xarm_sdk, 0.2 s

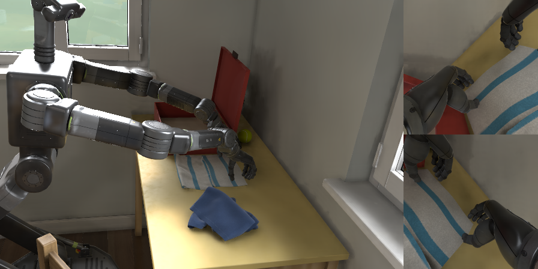R 702 -89 34, 3 2 -100, 94 33 3, 41, tips 15 19 124, 21 75 125, 4 75 125, -13 76 122, -28 77 110. L 704 83 34, 3 -1 -100, -99 14 -3, 41, tips 14 -19 124, 21 -75 125, 4 -75 125, -13 -76 122, -28 -77 110. Base. Camera 225 -1330 818, 22 88 -43, 97 -21 8
right.set_servo_cartesian([702.2, -88.8, 33.8, 178.1, -0.6, 109.5])
right.set_gripper_position(366)
right.move_thumb(14.9, 18.5, 124.4)
right.move_index(21.1, 74.8, 125.1)
right.move_middle(3.8, 75.0, 125.3)
right.move_ring(-12.6, 75.7, 121.9)
right.move_little(-28.0, 77.4, 109.6)
left.set_servo_cartesian([704.0, 82.8, 33.8, -178.4, -0.2, -98.2])
left.set_gripper_position(365)
left.move_thumb(14.4, -18.9, 124.5)
left.move_index(21.3, -74.9, 125.2)
left.move_middle(3.9, -75.3, 125.2)
left.move_ring(-12.8, -75.7, 122.0)
left.move_little(-27.6, -77.5, 109.5)
base.move(0.0, 0.0, 0.0)

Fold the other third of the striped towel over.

right.set_servo_cartesian([709.3, -88.8, 32.2, 177.8, 0.0, 110.2])
right.move_thumb(14.6, 19.2, 124.4)
right.move_index(21.0, 74.7, 125.1)
right.move_middle(3.8, 75.1, 125.2)
right.move_ring(-12.6, 75.2, 121.9)
right.move_little(-27.9, 77.1, 109.6)
left.set_servo_cartesian([710.9, 83.3, 32.3, -178.1, -0.1, -98.6])
left.set_gripper_position(366)
left.move_thumb(14.6, -19.5, 124.5)
left.move_index(21.3, -74.4, 125.2)
left.move_middle(4.0, -74.8, 125.1)
left.move_ring(-12.8, -75.2, 122.0)
left.move_little(-27.6, -77.7, 109.5)
